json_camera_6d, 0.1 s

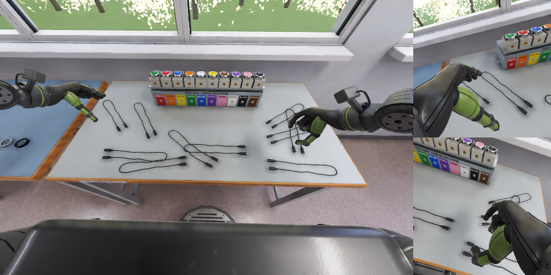R 287 -11 455, -39 61 69, 11 -72 69, 40, tips 15 9 116, 15 84 117, 7 44 74, -10 40 66, -22 39 60. L -402 -116 509, 41 39 82, 15 86 -49, 96, tips 15 12 123, 21 -106 124, 4 -106 125, -13 -107 122, -28 -104 102. Base. Head 1 56. Camera 555, 0 -57 -83
{"right": {"position": [0.287, -0.011, 0.455], "rotation": [-0.915, -0.344, -0.212, 0.110, -0.717, 0.688], "gripper": 0.040, "thumb": [0.015, 0.009, 0.116], "index": [0.015, 0.084, 0.117], "middle": [0.007, 0.044, 0.074], "ring": [-0.010, 0.040, 0.066], "little": [-0.022, 0.039, 0.060]}, "left": {"position": [-0.402, -0.116, 0.509], "rotation": [0.900, -0.325, -0.289, 0.154, 0.860, -0.487], "gripper": 0.096, "thumb": [0.015, 0.012, 0.123], "index": [0.021, -0.106, 0.124], "middle": [0.004, -0.106, 0.125], "ring": [-0.013, -0.107, 0.122], "little": [-0.028, -0.104, 0.102]}, "base": [0.000, 0.000, 0.000], "head": [0.021, 0.970]}

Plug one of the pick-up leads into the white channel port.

{"right": {"position": [0.290, 0.021, 0.502], "rotation": [-0.907, -0.342, -0.247, 0.117, -0.766, 0.632], "gripper": 0.040, "thumb": [0.015, 0.009, 0.115], "index": [0.015, 0.085, 0.117], "middle": [0.007, 0.044, 0.074], "ring": [-0.010, 0.040, 0.067], "little": [-0.021, 0.039, 0.059]}, "left": {"position": [-0.402, -0.116, 0.509], "rotation": [0.901, -0.325, -0.288, 0.155, 0.859, -0.487], "gripper": 0.096, "thumb": [0.015, 0.012, 0.123], "index": [0.021, -0.106, 0.124], "middle": [0.004, -0.106, 0.125], "ring": [-0.013, -0.107, 0.122], "little": [-0.028, -0.104, 0.102]}, "base": [0.000, 0.000, 0.000], "head": [0.021, 0.969]}
